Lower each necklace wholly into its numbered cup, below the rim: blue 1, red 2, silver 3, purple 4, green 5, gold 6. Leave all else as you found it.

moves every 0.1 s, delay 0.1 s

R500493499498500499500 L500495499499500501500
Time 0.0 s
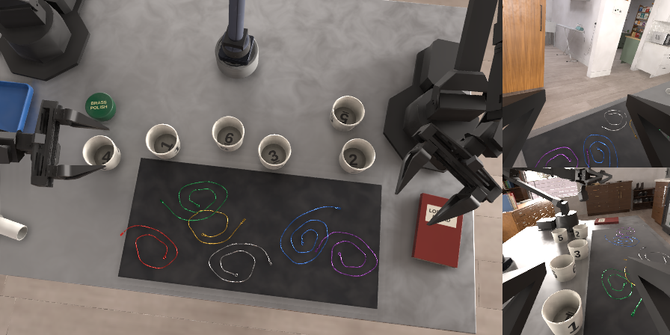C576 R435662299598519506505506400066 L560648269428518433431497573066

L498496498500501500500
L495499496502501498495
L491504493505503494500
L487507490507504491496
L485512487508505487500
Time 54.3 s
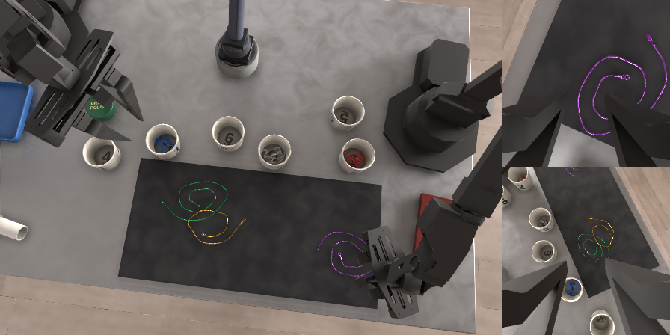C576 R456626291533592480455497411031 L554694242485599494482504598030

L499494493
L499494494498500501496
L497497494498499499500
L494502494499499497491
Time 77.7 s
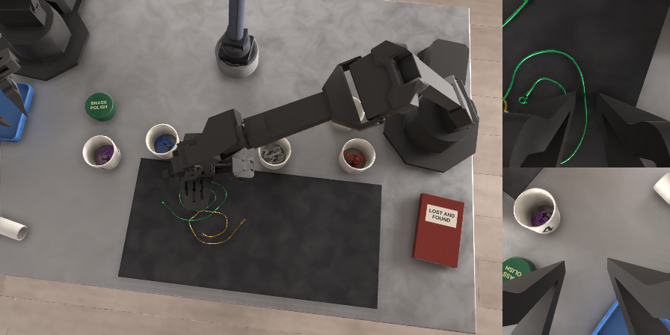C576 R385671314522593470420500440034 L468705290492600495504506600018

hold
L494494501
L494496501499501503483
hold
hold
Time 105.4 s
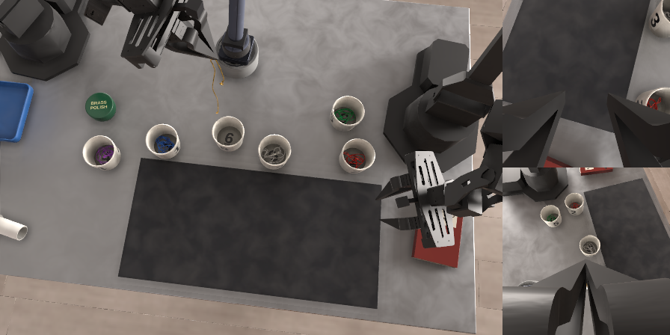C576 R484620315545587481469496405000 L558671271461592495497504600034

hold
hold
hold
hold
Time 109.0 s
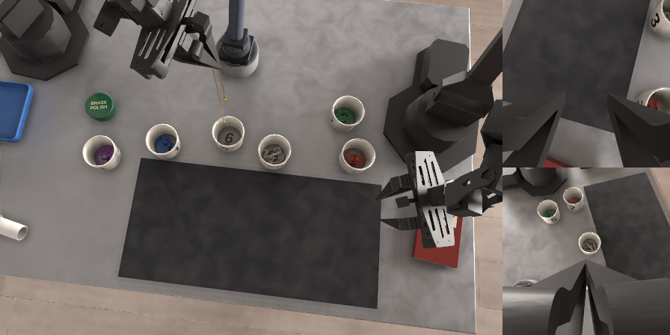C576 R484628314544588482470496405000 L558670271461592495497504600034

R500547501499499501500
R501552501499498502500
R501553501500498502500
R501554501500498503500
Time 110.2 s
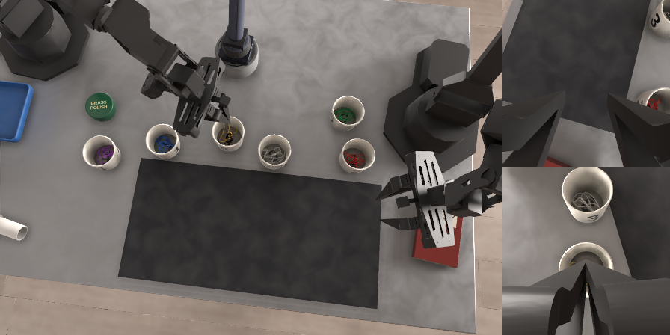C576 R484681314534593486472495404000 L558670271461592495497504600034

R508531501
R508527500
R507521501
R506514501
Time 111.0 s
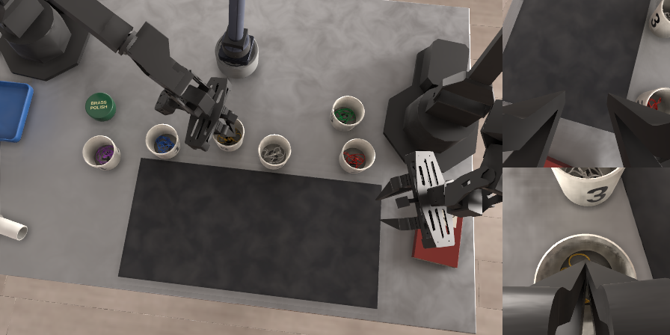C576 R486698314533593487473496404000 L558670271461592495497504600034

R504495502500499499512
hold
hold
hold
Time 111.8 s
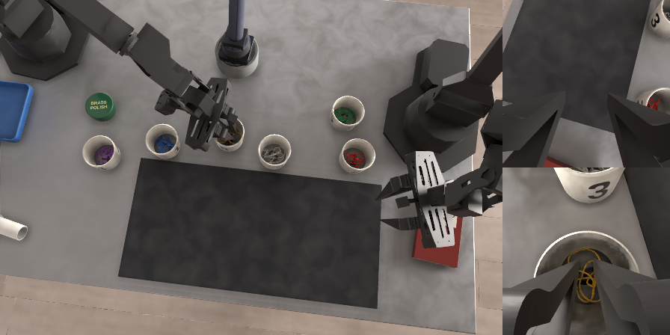C576 R486699314532594487473496404012 L558670271461592495497504600034

R500448498497500495500
R496436499497501494510
R488435503497500495500
R479439507498499496520
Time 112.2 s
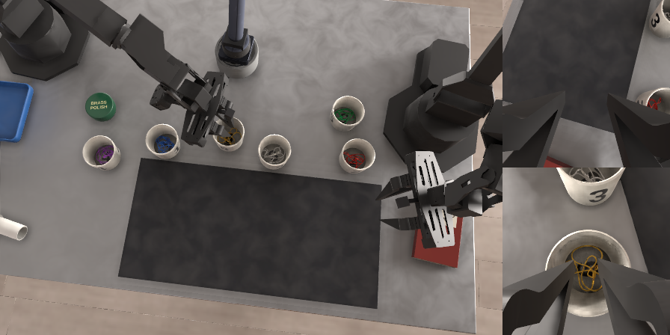C576 R484692315532594487473496404024 L558670271461592495497504600034

R468448513498498496500
R460455517499497496525
R458461519499497496500
R459465519499497496514
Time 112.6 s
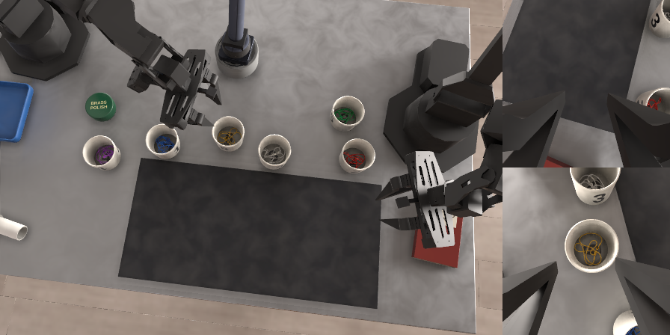C576 R476679319534593488476496403052 L558670271461592495497504600034

R465471517
R472476514
R482481508499499497500
R490486504
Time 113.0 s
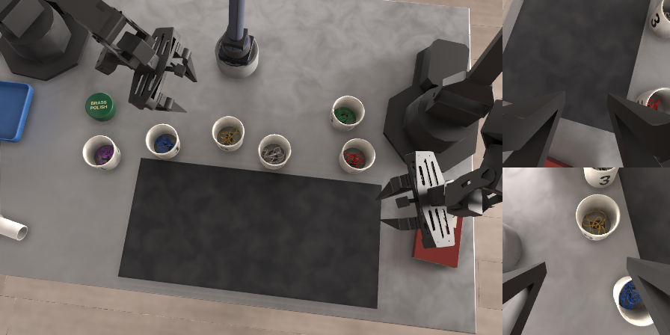C576 R465672326535593489478497402066 L558670271461592495497504600034

hold
hold
hold
hold
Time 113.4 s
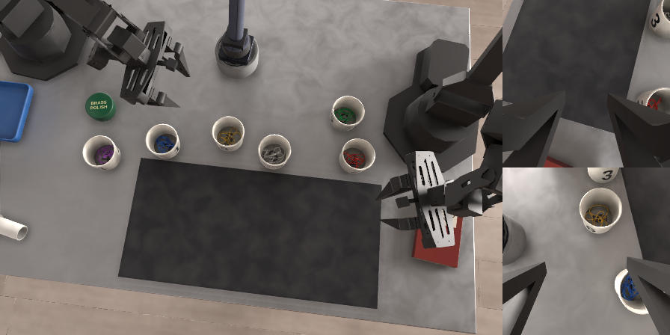C576 R462671327536593490479497402066 L558670271461592495497504600034

hold
hold
hold
hold
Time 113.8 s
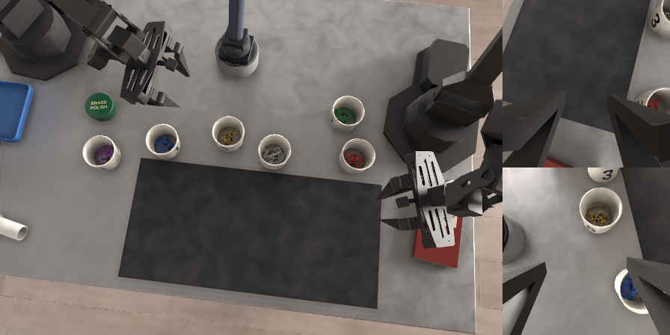C576 R462671327536593490479497402066 L558670271461592495497504600034

hold
hold
hold
hold
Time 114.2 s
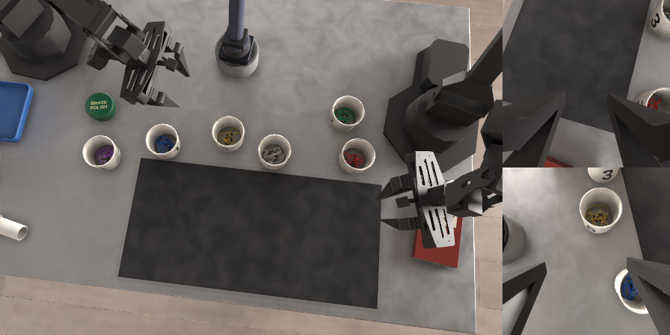C576 R462671327536593490479497402066 L558670271461592495497504600034

hold
hold
hold
hold
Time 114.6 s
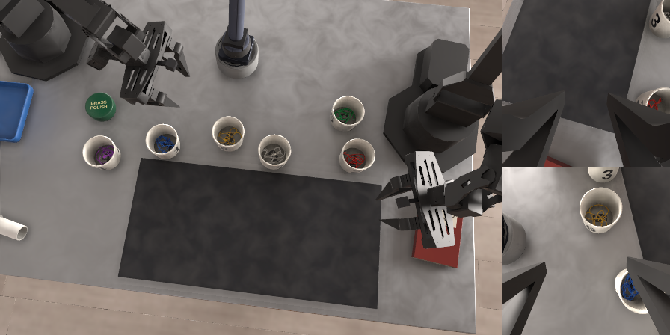C576 R462671327536593490479497402066 L558670271461592495497504600034

done
